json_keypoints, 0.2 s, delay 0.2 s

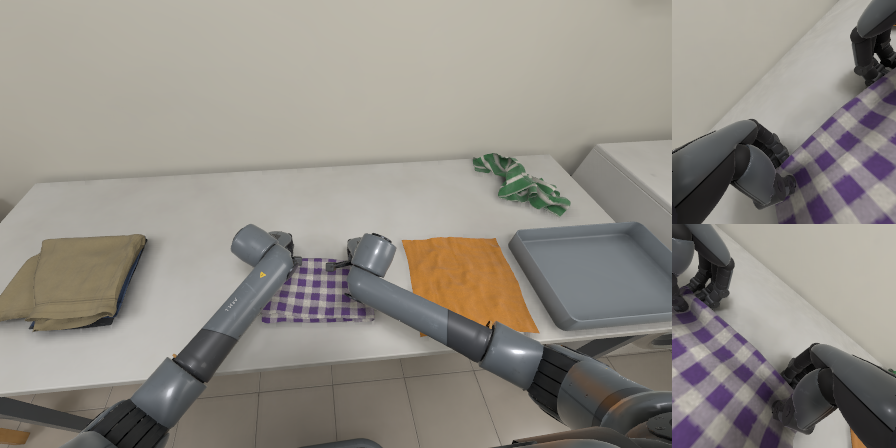R 550 -113 816, -4 1 -100, 100 -5 -5, 15, tips 17 33 122, 25 62 124, 6 66 124, -14 62 121. L 592 77 816, -4 2 -100, -97 24 4, 14, tips 17 -34 122, 25 -63 124, 6 -65 124, -14 -62 121. Base. Head -7 49. Camera 125 -9 1489, 66 -8 -75, -12 -99 0
{"right": {"points": [555.2, -113.6, 936.2, 532.5, -111.9, 817.1, 567.2, -113.7, 815.5], "thumb": [17.1, 32.7, 121.9], "index": [24.8, 61.5, 123.6], "middle": [5.6, 66.4, 123.7], "ring": [-13.9, 61.9, 121.5]}, "left": {"points": [596.9, 74.6, 936.2, 575.9, 81.4, 817.0, 608.4, 73.3, 815.6], "thumb": [17.4, -34.2, 121.8], "index": [25.0, -63.0, 123.8], "middle": [5.6, -65.3, 123.5], "ring": [-13.9, -62.0, 120.8]}, "base": [0.0, 0.0, 0.000], "head": [-0.119, 0.849]}

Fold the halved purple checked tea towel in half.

{"right": {"points": [556.5, -114.6, 930.7, 541.0, -113.6, 811.3, 561.0, -114.6, 810.4], "thumb": [18.4, 47.1, 117.6], "index": [23.8, 53.8, 121.4], "middle": [5.6, 61.1, 122.5], "ring": [-13.9, 60.4, 120.5]}, "left": {"points": [597.3, 75.5, 931.0, 582.0, 80.8, 811.7, 601.4, 76.0, 810.7], "thumb": [18.4, -46.2, 117.9], "index": [24.9, -56.1, 121.9], "middle": [5.6, -60.2, 122.5], "ring": [-13.9, -60.6, 120.8]}}
